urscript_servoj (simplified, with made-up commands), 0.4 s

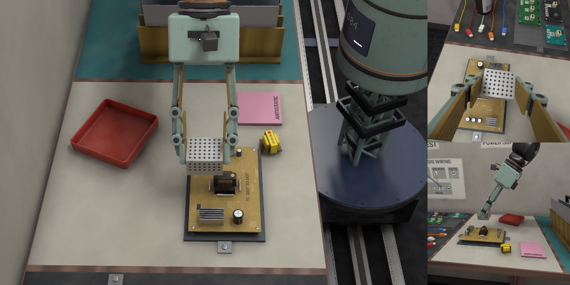R joints -18 35 117 80 25 59, 737 379 133, 21 50 -84, 91 -40 -1, 64. Torso joints 155. Base. Camera 993 1016 941, -26 -60 -75, -92 39 0
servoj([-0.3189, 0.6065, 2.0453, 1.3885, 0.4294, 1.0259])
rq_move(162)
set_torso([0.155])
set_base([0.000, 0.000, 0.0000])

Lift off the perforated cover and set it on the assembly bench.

servoj([-0.2398, 0.6870, 1.8908, 1.2126, 0.4849, 1.1476])
rq_move(179)
set_base([0.000, 0.000, -0.0002])
